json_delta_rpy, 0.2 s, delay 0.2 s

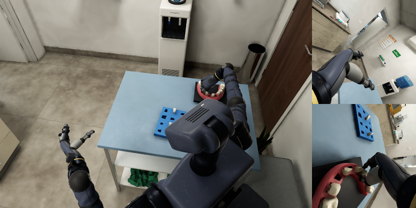R 506 -624 921, 33 -12 -94, 21 98 -5, 10, tips 16 28 124, 15 62 126, 6 45 63, -10 43 56, -22 41 51. L 510 217 1229, 58 -81 -5, -81 -58 5, 96, tips 15 12 123, 21 -106 124, 4 -106 125, -13 -107 122, -28 -104 102. Base. Camera -101 321 1997, 50 -43 -75, -64 -77 1

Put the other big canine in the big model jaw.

{"right": {"position": {"x": -0.1, "y": 1.6, "z": 10.1}, "grip": 0.20, "thumb": {"thumb_x": -0.1, "thumb_y": -4.0, "thumb_z": 0.0}, "index": {"index_x": 0.0, "index_y": 5.1, "index_z": 0.0}, "middle": {"middle_x": 0.0, "middle_y": -1.0, "middle_z": 2.0}, "ring": {"ring_x": 0.3, "ring_y": -0.4, "ring_z": 1.9}, "little": {"little_x": -0.2, "little_y": 0.0, "little_z": 1.5}}}
